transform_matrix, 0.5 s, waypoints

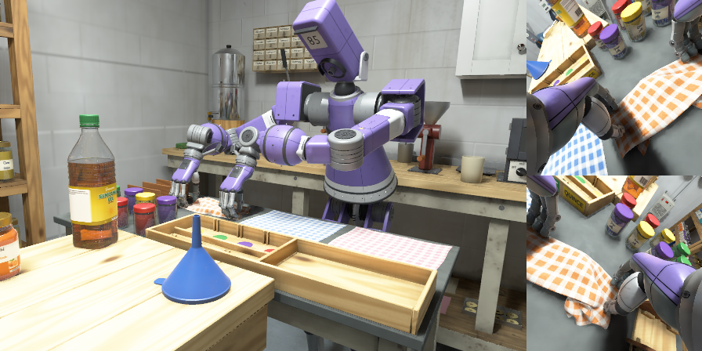R 448 -372 19, -17 -1 -98, 98 6 -17, 35, tips 15 22 124, 21 72 125, 4 72 125, -12 72 121. L 448 -188 19, -17 0 -98, -98 4 17, 35, tips 15 -22 124, 21 -72 125, 4 -72 125, -13 -72 122. Base. Camera 1318 491 333, -82 -54 -18, -56 83 3
right matrix: -0.058 0.983 -0.173 0.448 0.998 0.056 -0.012 -0.372 -0.002 -0.173 -0.985 0.019; gripper: 0.035; thumb: 0.015 0.022 0.124; index: 0.021 0.072 0.125; middle: 0.004 0.072 0.125; ring: -0.012 0.072 0.121
left matrix: -0.039 -0.984 -0.174 0.448 -0.999 0.039 0.004 -0.188 0.003 0.174 -0.985 0.019; gripper: 0.035; thumb: 0.015 -0.022 0.124; index: 0.021 -0.072 0.125; middle: 0.004 -0.072 0.125; ring: -0.013 -0.072 0.122
base: 0.000 0.000 0.000

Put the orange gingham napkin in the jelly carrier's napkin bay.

right matrix: -0.058 0.983 -0.176 0.462 0.998 0.057 -0.011 -0.373 -0.001 -0.176 -0.984 0.019; index: 0.021 0.071 0.126; middle: 0.004 0.071 0.126; ring: -0.013 0.072 0.121
left matrix: -0.039 -0.984 -0.175 0.462 -0.999 0.039 0.005 -0.187 0.002 0.175 -0.984 0.018; thumb: 0.015 -0.021 0.125; index: 0.021 -0.071 0.126; middle: 0.005 -0.072 0.125
